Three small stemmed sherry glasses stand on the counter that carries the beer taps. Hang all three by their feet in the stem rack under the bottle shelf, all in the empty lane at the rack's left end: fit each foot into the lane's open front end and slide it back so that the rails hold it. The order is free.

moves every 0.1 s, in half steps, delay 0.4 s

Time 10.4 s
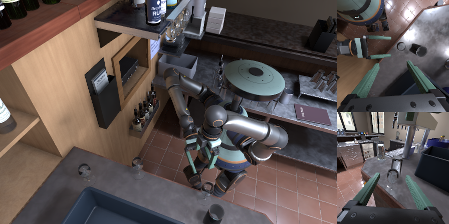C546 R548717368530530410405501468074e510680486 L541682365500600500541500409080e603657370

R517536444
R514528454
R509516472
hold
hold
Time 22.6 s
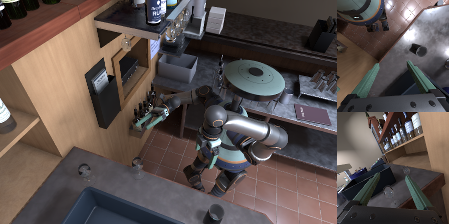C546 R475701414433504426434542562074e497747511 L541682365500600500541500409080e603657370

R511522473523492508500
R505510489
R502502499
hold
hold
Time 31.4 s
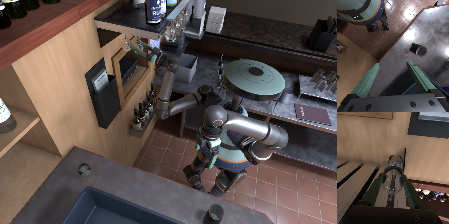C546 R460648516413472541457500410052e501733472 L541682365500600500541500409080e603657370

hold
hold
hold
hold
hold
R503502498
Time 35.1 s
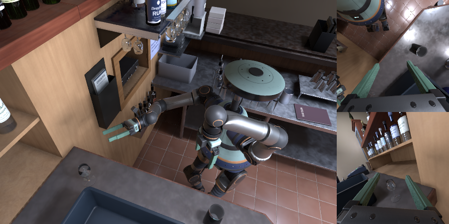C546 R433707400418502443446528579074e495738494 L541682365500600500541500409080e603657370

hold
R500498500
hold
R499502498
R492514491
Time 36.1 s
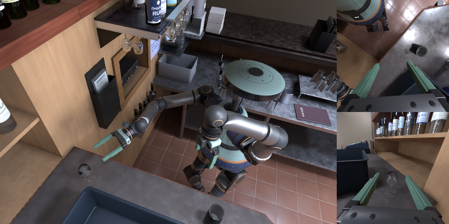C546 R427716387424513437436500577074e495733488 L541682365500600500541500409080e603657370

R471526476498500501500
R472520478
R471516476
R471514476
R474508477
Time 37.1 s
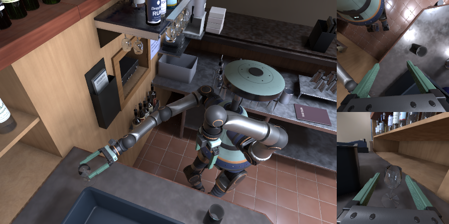C546 R411730374424509436436500577074e505729464 L541682365500600500541500409080e603657370

R498500501
hold
R500500500498500501496
hold
R498502501500500500496
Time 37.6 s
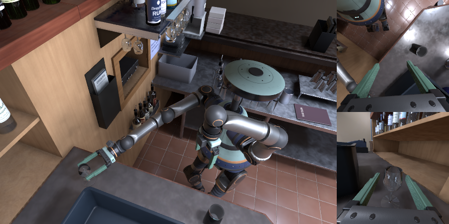C546 R410730374423509436436500577074e506728462 L541682365500600500541500409080e603657370

R500500500500500500496
R500500500500500500496
R498500501500500500496
R500500500500500500496
R502500499500500500496
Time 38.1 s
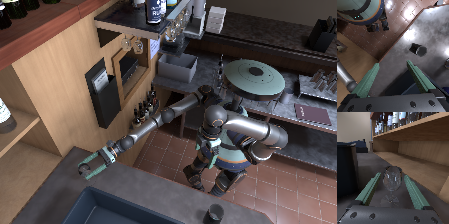C546 R409731374423509436436500577068e506728462 L541682365500600500541500409080e603657370

R500500500500500500496
R500500500500500500496
R500500500500500500496
R500500500500500500496
R498500501500500500496
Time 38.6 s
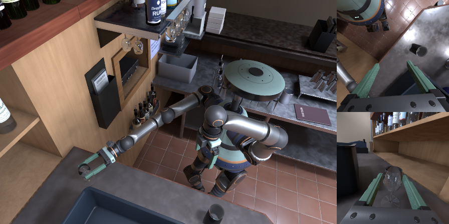C546 R410730374423508436436500577056e506728462 L541682365500600500541500409080e603657370

hold
R500500500500500500496
hold
R500488500500500500505
R500468500
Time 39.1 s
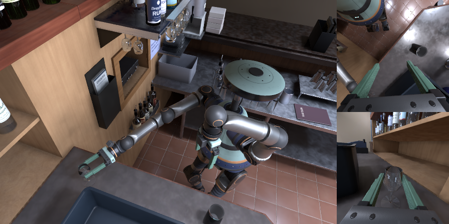C546 R409730374423508436436500577050e506728462 L541682365500600500541500409080e603657370

R505452504499502498500
R511446512492506496500
R522448524481510494500
R531454537473514492500
R541454549463518489500
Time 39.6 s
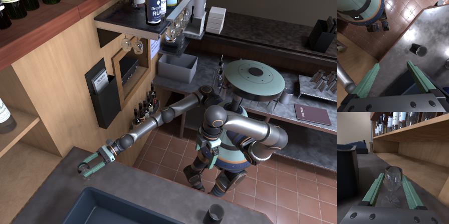C546 R409726374423509436436500577050e506726462 L541682365500600500541500409080e603657370

R553446563450520488500e489568544
R564440575442524489500e500572534
R565440584437526490500e508566521
R570440583435524491500
R568442584435522494500
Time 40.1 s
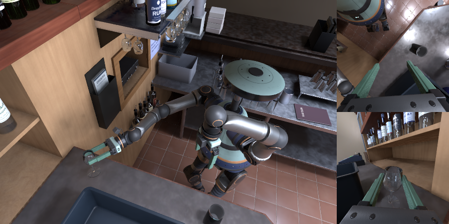C546 R418713383416501445447524581050e499732475 L541682365500600500541500409080e603657370

R571442585433520495500
R570446583434518500500
R571446582433516502500
R573446584433514505500
R574446585432512508500
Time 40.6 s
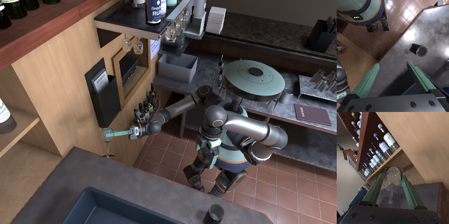C546 R438696408406481472468575558050e502751481 L541682365500600500541500409080e602657370

R574448585433510512500
R574448585435508516500
R573448584438508516500
R571448585438506516500
R570448587438504516500
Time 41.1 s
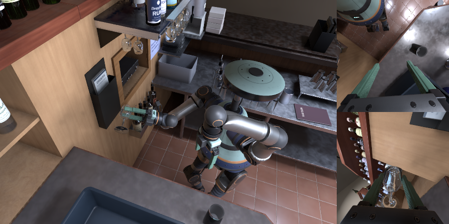C546 R458682431406466500466594508050e508758475 L541682365500600500541500409080e602657370

R569450589440504515500e505468465
R564450589441506514500e503454462
R564450592440506512500e504444456
R562452593440508512500e504434456
R561454594440510512500e501422463
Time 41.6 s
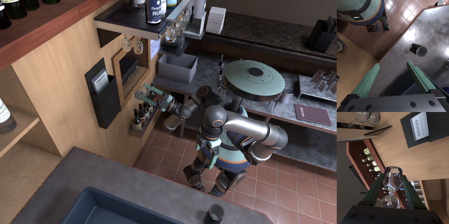C546 R477669455412460526453578459050e511756467 L541682365500600500541500409080e603657370

R559454595439510513500e500412468
R558456594439512513500e500402476
R553460590443514513500
R545464579450514513500
R535472561461512510500
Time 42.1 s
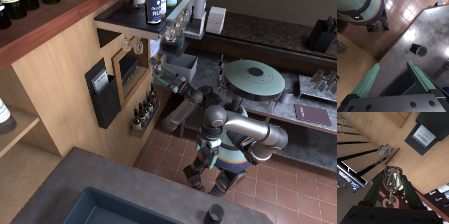C546 R492657478418471550442543431050e512742458 L541682365500600500541500409080e603657370

R523482537474510508500
R511492519
hold
R500500500500500500500
hold
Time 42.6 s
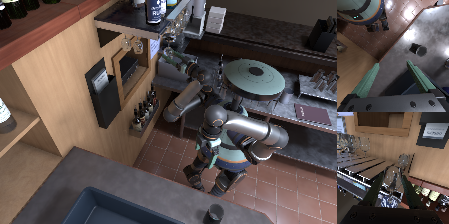C546 R504648499428491569431501428050e513715455 L541682365500600500541500409080e603657370

R496500501
R486504505
R477506509503500501500
R471504511
R469502512
R466500511
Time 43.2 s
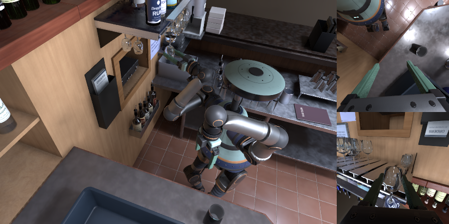C546 R505648500428491569431500428050e512715455 L541682365500600500541500409080e603657370

R465500512
R461500515
R458500517
R448502519
R443504520
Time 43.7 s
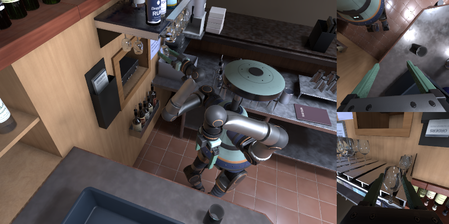C546 R497649503428490569431500428050e509719458 L541682365500600500541500409080e603657370

R454504518
R471506511
R485510506
R494512502
hold
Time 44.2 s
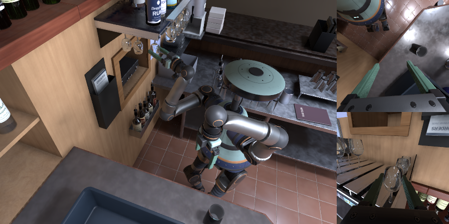C546 R484649508428490569430500428050e506723462 L541682365500600500541500409080e603657370

hold
R500502500499500498524
hold
hold
hold
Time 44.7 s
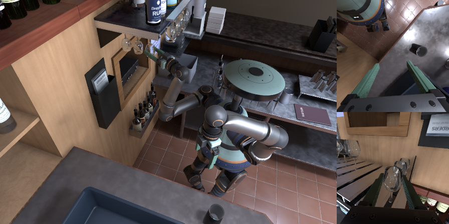C546 R480651509428490569431500428050e505726464 L541682365500600500541500409080e603657370

hold
hold
hold
R514508488e500506500
R529518472
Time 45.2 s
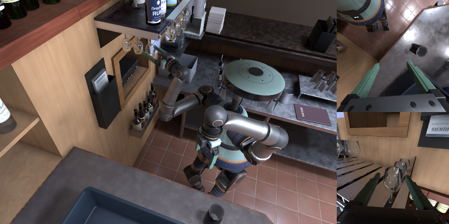C546 R480651509428491569431500428074e505726464 L541682365500600500541500409080e603657370

R549530451
R563538432
R550544414
R521546408
R499538418
R492528440
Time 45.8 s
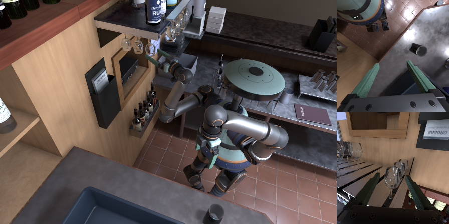C546 R488656501428490569431500428074e509730459 L541682365500600500541500409080e603657370

R493514466
hold
R499500498
hold
hold
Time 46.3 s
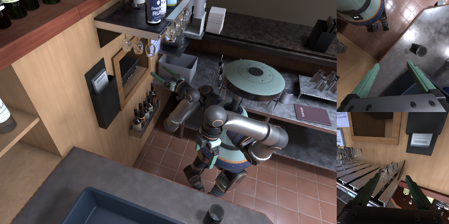C546 R491665482429490569430500428074e514738454 L541682365500600500541500409080e603657370

hold
hold
hold
hold
hold
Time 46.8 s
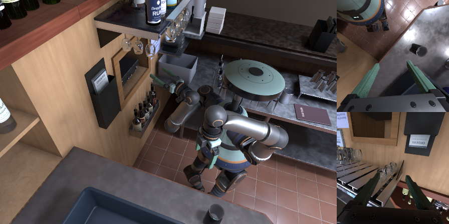C546 R491666481428491569431500428074e515739454 L541682365500600500541500409080e603657370

hold
hold
hold
hold
hold
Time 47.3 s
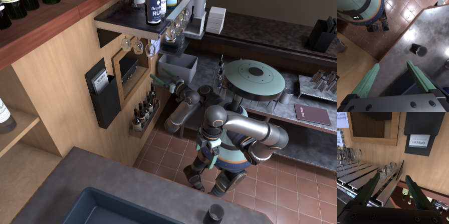C546 R491666481428491569431500428074e515738454 L541682365500600500541500409080e603657370

done
